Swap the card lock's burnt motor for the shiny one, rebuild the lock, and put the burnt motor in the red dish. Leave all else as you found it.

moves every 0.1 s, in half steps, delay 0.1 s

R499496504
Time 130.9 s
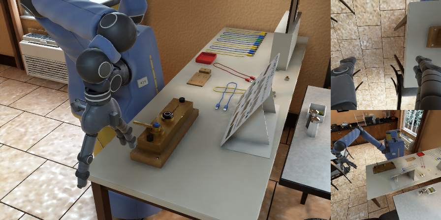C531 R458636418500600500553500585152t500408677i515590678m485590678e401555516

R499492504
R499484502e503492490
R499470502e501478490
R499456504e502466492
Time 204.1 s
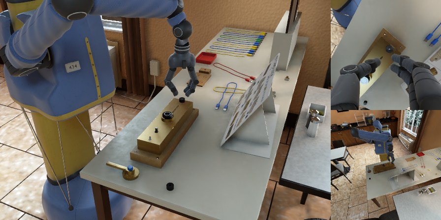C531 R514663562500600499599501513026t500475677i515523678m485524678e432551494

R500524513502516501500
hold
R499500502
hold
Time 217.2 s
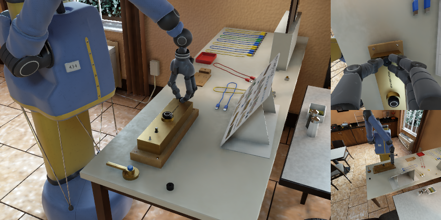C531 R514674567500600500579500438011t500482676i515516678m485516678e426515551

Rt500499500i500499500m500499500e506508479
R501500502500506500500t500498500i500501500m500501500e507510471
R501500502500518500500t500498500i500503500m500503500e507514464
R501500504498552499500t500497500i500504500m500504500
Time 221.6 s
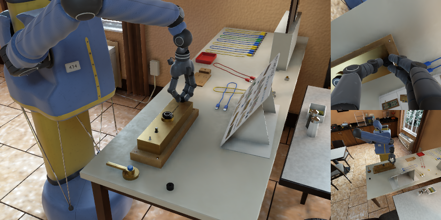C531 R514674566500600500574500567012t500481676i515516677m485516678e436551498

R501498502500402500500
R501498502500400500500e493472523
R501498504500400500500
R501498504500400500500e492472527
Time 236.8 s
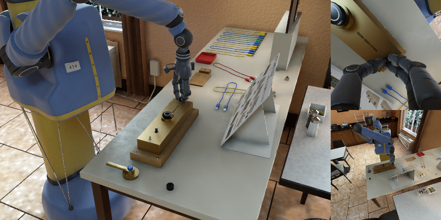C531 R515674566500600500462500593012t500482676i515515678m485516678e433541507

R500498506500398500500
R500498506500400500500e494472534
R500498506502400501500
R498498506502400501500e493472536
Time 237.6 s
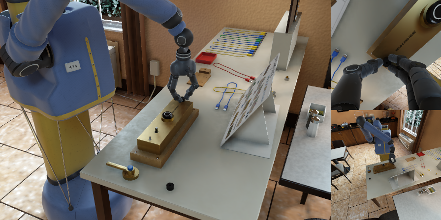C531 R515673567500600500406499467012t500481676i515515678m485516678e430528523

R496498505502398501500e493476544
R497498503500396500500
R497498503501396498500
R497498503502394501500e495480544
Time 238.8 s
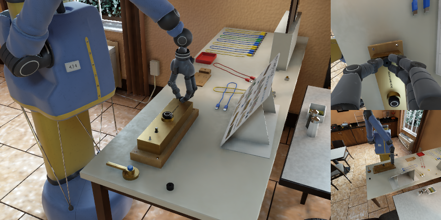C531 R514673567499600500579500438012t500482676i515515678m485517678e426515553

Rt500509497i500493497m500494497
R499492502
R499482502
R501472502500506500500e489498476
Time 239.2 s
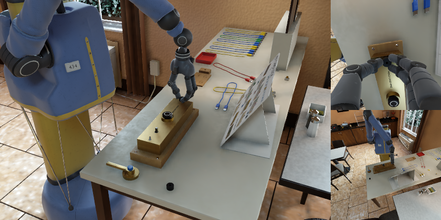C531 R514673567499600500579501438012t500481676i515516678m485517677e425514552

R501464502500516500500e488504450
R517470491500534500500e503520430
R547484475498554499500t500510496i500492497m500493498e527536437
R574494462498572499500t500512495i500490496m500491497e546548453
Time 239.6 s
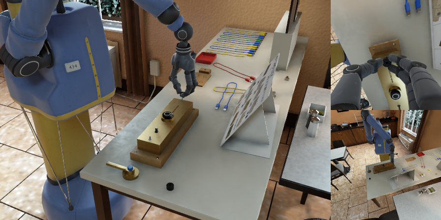C531 R516667566500600501570500428012t500481676i515516678m485517677e423515543

R588498458499584502500t500514495i500489496m500490497e555554464
R593502455498590499500
R591508455498594499500
R581522462498596499500
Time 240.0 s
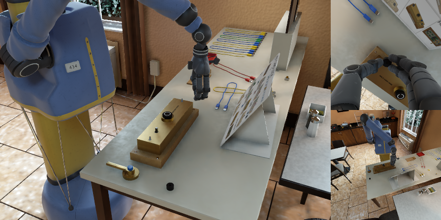C531 R534666557499600501517501401012t500482676i515516678m485517678e433526534

R556550473496596499500
R532576485496596499500
R512594493497592497500
R502592499497580497500
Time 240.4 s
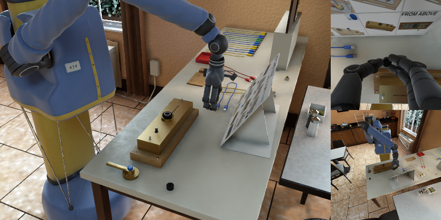C531 R547677550499600501447500415012t500482676i515516678m485517678e446543525

R497574503498562499500
R496550505498542499500
R499534504498520499500
R499520504
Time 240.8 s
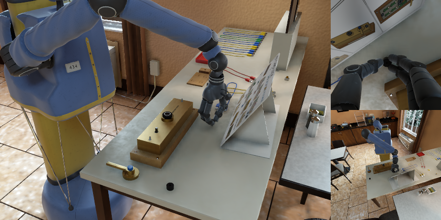C531 R547693549499600500414500450012t500482676i515516678m485517678e452557516

R499508502t500509496i500491497m500492497
Rt500510496
Rt500511495i500490496m500491496
Rt500513495i500489496m500490496
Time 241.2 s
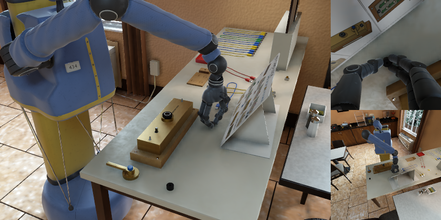C531 R547696549500600500412500452013t500481676i515516678m485518678e453558516

Rt500508497i500493498m500494498
Rt500501500i500499500m500499500
Rt500499500i500501500m500501500
Rt500497500i500503500m500502500
Rt500496500i500504500m500504500
Rt500495500i500505500m500504500
Rt500495501m500504501
Rt500495501i500505501m500504501
R499496504t500495501m500504501
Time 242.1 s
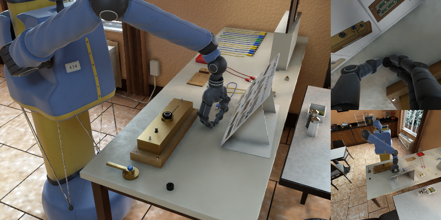C531 R547696549500600500412500452019t500479675i515520677m485520677e453559516

R499478504m500505501
R499458504500502500500t500491501i500509500m500509500e489478507
R498436501500512500500t500485501i500516500m500515500e484470505
R498420501500522500500t500478501i500522500m500521500e480470502
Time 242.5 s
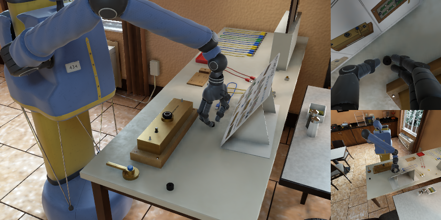C531 R548692549500600500412500452030t500473676i515524678m485526678e452556516

R500404500500530500500t500475500i500525500m500525500e475464505
R490398497500536500500t500474500i500527500m500527500
R466404490500542500500t500481500i500520500m500520500
R437426481500544500500
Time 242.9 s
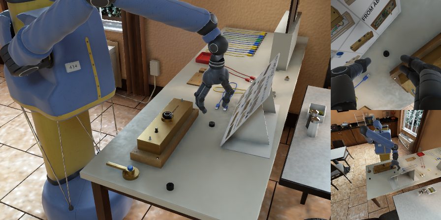C531 R547672549500600500404500472086t500445677i515553678m485553678e445547516

R413458469499540502500
R398486465499538502500
R394498464501536502500e429494424
R394500464501536502500
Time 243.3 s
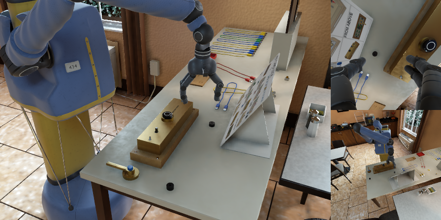C531 R530662543501600500400501503107t500434677i515564678m485564678e430541503

R393500466499534502500
R397504467499534502500
R411512471499534504500e440510444
R435526480501528504500e464516460
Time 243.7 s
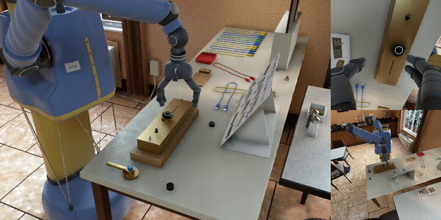C531 R507663535502600500404502529107t500434677i515564678m485564678e412541487

R467538492501518502500
R492536500499508502500
R499520502
hold
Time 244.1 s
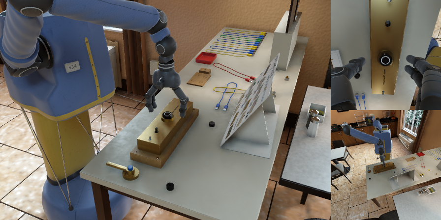C531 R498670532500600500410500543107t500434677i515564678m485564678e408544480

hold
hold
R501516502t500502500m500499500
R502534501t500507500i500496500m500496500
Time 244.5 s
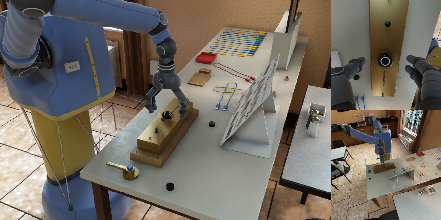C531 R498670532500600500410500543107t500434677i515564678m485564678e409545480

R502542501t500504500i500498500m500498500
R499540502t500508500i500494500m500494500
R499534504t500497500i500501500m500501500e514520494
R499524502m500501500e509514497
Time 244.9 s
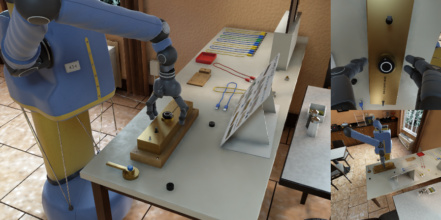C531 R498679531500600500410500543099t500440677i515561678m485561678e412550478

R499512502
hold
hold
Rt500505500i500496500m500496500
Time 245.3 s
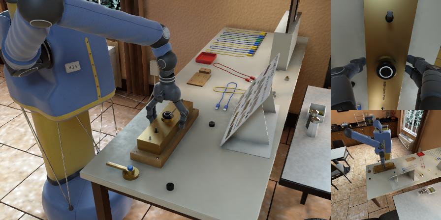C531 R498682531500600500410500543103t500436677i515562678m485562678e413551478

Rt500506500
Ri500496500m500496500
Ri500495500m500495500
hold
Ri500495500m500495500
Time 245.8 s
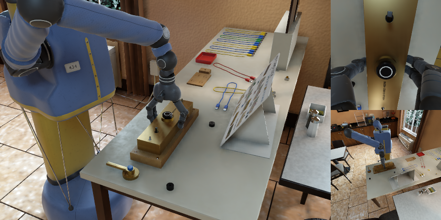C531 R498682531500600500410500543093t500442677i515557678m485557678e413551478

Rt500502500i500501500m500501500
Rt500498500i500501500m500501500
Rt500512499i500490499m500490499
Rt500526497i500478498m500478498
Rt500537493i500470496m500470496
hold
Rt500538492i500469495m500469495
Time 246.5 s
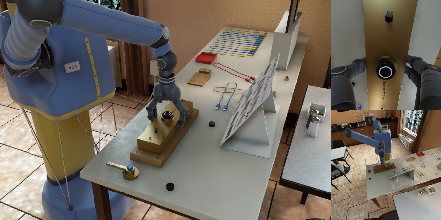C531 R498683531500600500410500543087t500444677i515554678m485554678e413551478

hold
hold
R501478504
R501458502
R499446502
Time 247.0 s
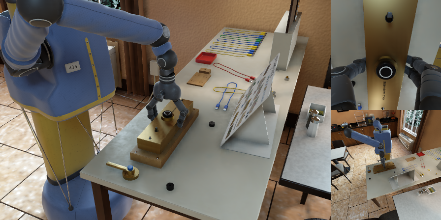C531 R498680532500600500410500543087t500445676i515554678m485554678e413551478

R499442502
R501442504e484472512
R501446502e485472514
R501444502e484474512
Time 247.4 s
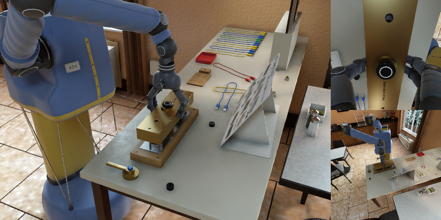C531 R498669532500600500410500543087t500445676i515554678m485554678e409545480

R502442499e482478511
R513446477e484480510
R528456448e490488505
R540472422
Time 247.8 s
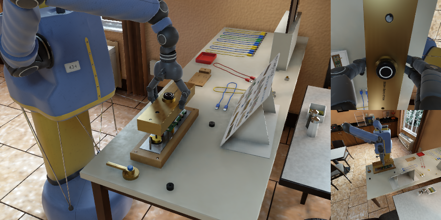C531 R500659529500600500410500543087t500445676i515554678m485554678e404539483

R548488412
R552496405e519514499
R552496405e522512503
R549496406e526514504
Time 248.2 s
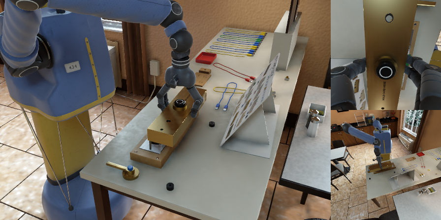C531 R511656507499600501410499543087t500445676i515554678m485554678e406540483

R549496406e532518505
R552496405e538520507
R552496405e543522509
R552496405e548524513
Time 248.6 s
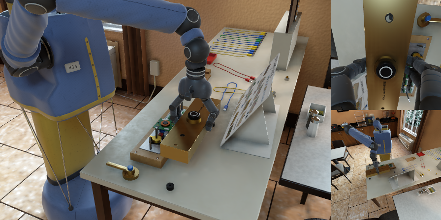C531 R522656486499600501410499543087t500445676i515554678m485554678e412543484

R549502406e552530514
R546524416e554554495
R537552432e549574477
R521582458
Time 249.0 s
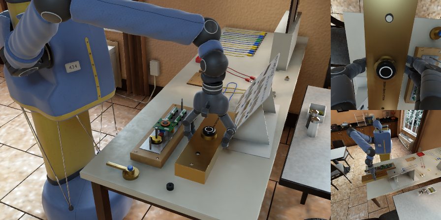C531 R532660467500600501410499543087t500445676i515554678m485554678e422550485

R507598485
R499594502
R500582508498498499500e516564469
R500560506e511562470
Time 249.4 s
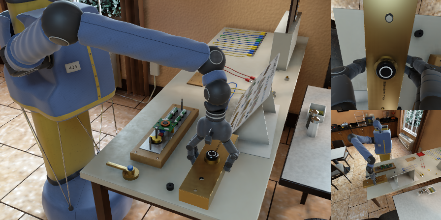C531 R534678462500600500410499543087t500445676i515554678m485554678e426564479

R499542504
R499524502
R500518506
R501508504
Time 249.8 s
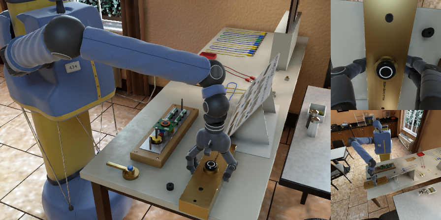C531 R534690463500600500409500542087t500445676i515554678m485554678e427572474

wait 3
R499498502
R499500502
hold
hold
R499504502t500519498i500484499m500484499
Rt500499500i500499500m500499500
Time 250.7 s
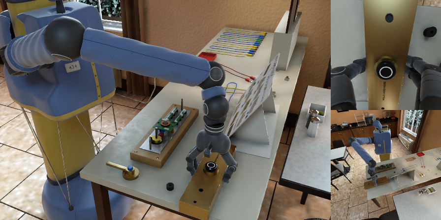C531 R534691463500600500409500542088t500444676i515555678m485555678e428573474

Rt500499500i500501500m500501500
Rt500498500i500503500m500503500
Rt500497500i500503500m500503500
R499498504t500493500i500507500m500507500
hold
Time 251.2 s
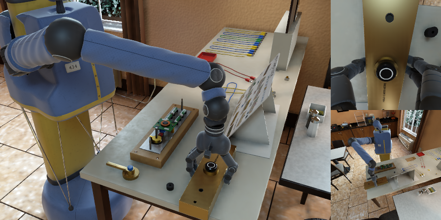C531 R534692463500600500409500542095t500441676i515558678m485558678e428574474

Rt500496500i500503500m500504500
Rt500499500m500501500
hold
R499488502
R499472502
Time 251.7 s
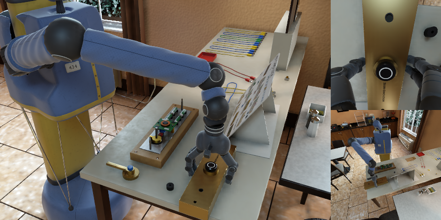C531 R534692463500600500409500542104t500436676i515563678m485563678e428574474

R501458504
R501454504
R499452502
R499452502
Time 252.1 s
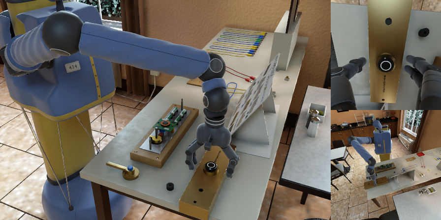C531 R534684463500600500409500542104t500436676i515563678m485563678e427570475

R499440504t500506500i500494500m500494500
R497420510
R482422530i500494500m500494500
R465446560
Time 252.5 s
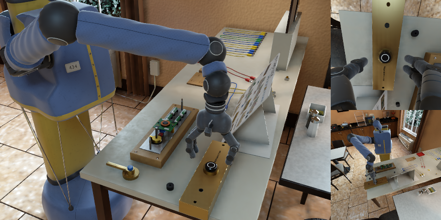C531 R533670464500600500409500542094t500441676i515558678m485558678e425563478

R452474584e464472493
R447490591501500502500t500496500e466480490
R447496593t500503500i500495500m500495500e469488486
R447498593t500501500i500499500m500499500e471492485
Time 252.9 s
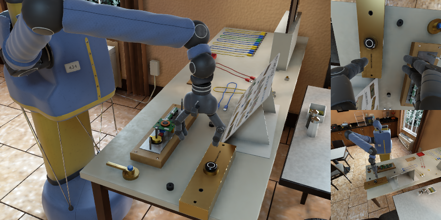C531 R523665481500600500409500542093t500440676i515556678m485556678e416556477

R447500593t500506500i500496500m500495500e474494488
R447500593t500501500i500502500m500502500e480496490
R446498594e482496490
R446498594503502503500e485496493
